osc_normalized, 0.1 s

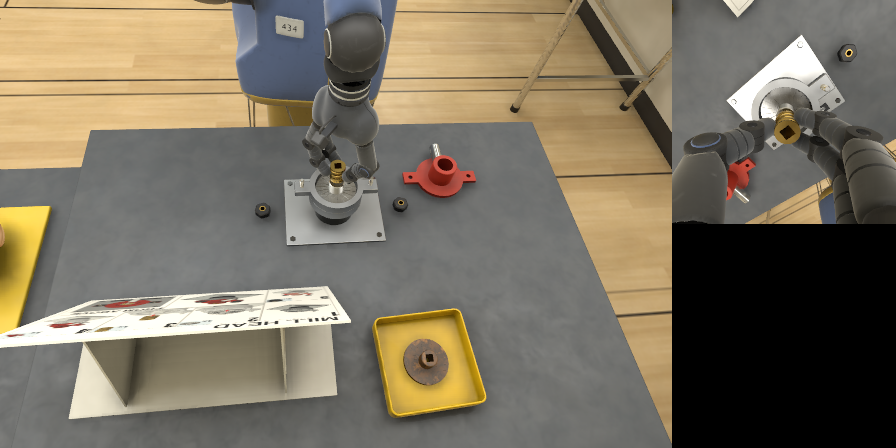R 566 61 144, 0 1 -100, -59 -80 -1, 17, tips 0 -20 176, 15 21 178, -15 19 178. Base. Camera 1050 8 763, -51 6 -86, 0 100 7

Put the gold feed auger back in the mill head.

[0.000, 0.001, -0.025, 0.000, 0.000, 0.000, 0.97, 0.000, 0.000, 0.000, 0.000, 0.000, 0.000, 0.000, 0.000, 0.000, 0.000, 0.000, 0.000]
